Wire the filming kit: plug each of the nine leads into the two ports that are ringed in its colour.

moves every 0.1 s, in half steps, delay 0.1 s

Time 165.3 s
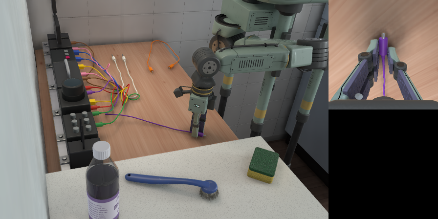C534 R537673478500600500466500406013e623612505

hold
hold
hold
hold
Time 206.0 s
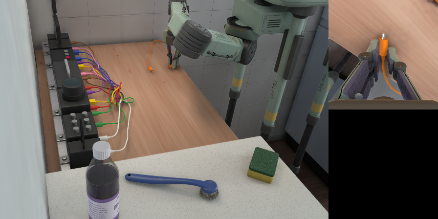C534 R520673596501600500413500550012e528607506

hold
hold
R501482498
R498462493499502502500
R492442480
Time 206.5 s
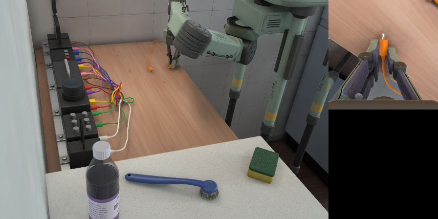C534 R520672596501600500413500550012e528607506

R486436461500504500500
R476448436501506498500
R468466415500510500500
R464486405498514499500
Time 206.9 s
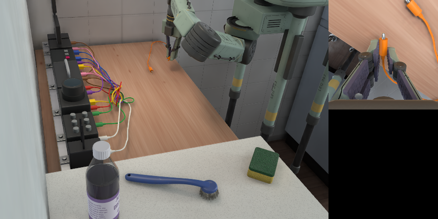C534 R517660588500600501415499553012e536608500

R462496398498518499500e574532452
R462502398498518499500e582514459
R462500396497518501500e583502468
R461500399497518501500e572500476
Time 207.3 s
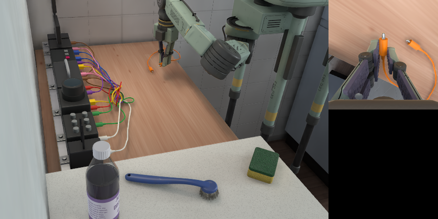C534 R510658570501600501421500561012e552615489

R461502399497518501500e567494483
R462502398499518502500e559494489
R462500398499518502500e544506490
R460500397500518500500e536500494
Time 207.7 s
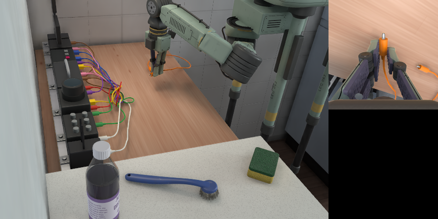C534 R502658549500600501429500571012e566615485

R460502397498518499500e530490498
R462500398497518501500e520496498
R462500398497518501500e506512496
R461502399497516501500e504500499
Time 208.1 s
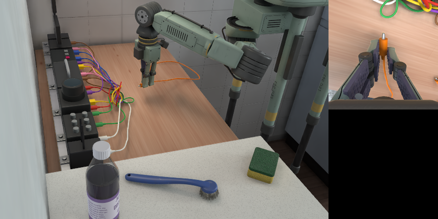C534 R494658527501600501439500579012e572615484

R460502401497516501500e501484504
R461500399497518501500e492490504
R461500399499518502500e483506500
R461502399499518502500e472510501
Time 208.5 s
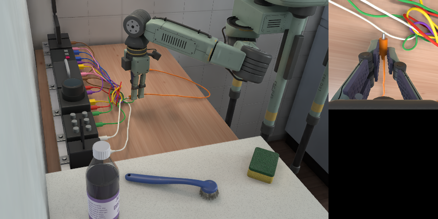C534 R486658505500600501450500586012e572615485

R460502401497516501500e465510503
R459502399497514501500e460508505
R460504401497512501500e453508507
R458512407497508501500e450510510
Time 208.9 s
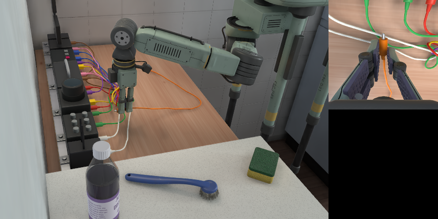C534 R477658482500600501462499592012e565617485

R461522423e450512510
R469528449
R480528474
R488518492
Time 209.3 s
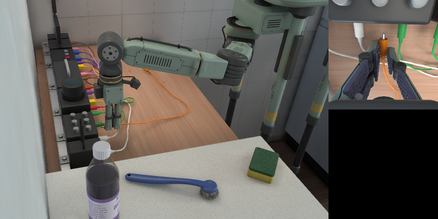C534 R470662465500600501465499594012e555620487

hold
hold
hold
R498498499
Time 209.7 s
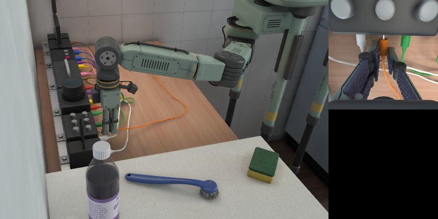C534 R469664464500600500465500594012e554621487

R494498500500502500500
R490498499
R489500496
R489500496
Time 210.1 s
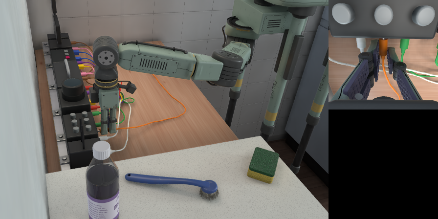C534 R467664464500600500466500594012e553621487

R491500497
R489500496
R487500495
R484498497499500504500
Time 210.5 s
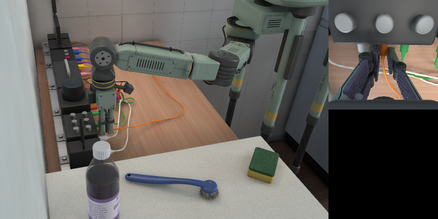C534 R466664463501600501466500594012e550621488

R482500496497500508500
R480500495
R480498495497500508500
R476498496
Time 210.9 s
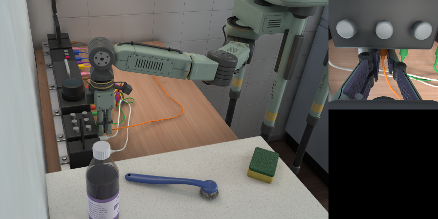C534 R465664463500600500466500594012e549621489

R472498494495500509500
R468498493
R467498493
R498504499500500500500
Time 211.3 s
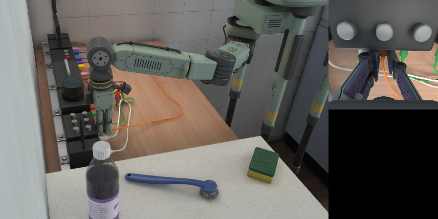C534 R464664462501600500465500594013e548622489

hold
hold
hold
hold
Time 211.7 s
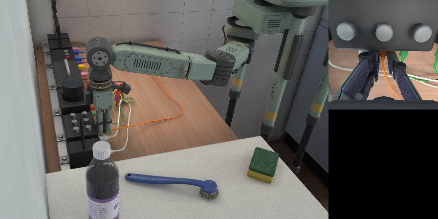C534 R464664462501600500465500594012e548622489

hold
hold
R499504502
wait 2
R500504500502500501510
